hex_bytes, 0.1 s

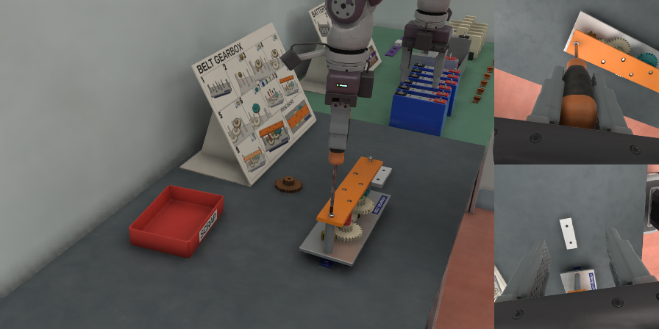R 401 461 1290, -1 100 1, 89 1 -45, 62. L 160 426 901, 0 100 0, 21 0 98, 30. Base. Camera 1541, 1 47 88, 100 -2 0

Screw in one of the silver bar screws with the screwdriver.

7FF8077FD80080080057C8007F87FA8157F0561C78800800800
